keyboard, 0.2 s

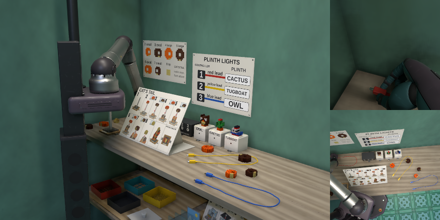R -139 571 2222, -32 86 39, 79 1 62, 2, tips 16 34 124, 16 57 125, 6 45 63, -10 42 56, -22 42 51. Base. Camera 602, 0 24 97, 100 0 0

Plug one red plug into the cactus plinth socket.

> d13 r16 s33 k2 e2 j4 x2
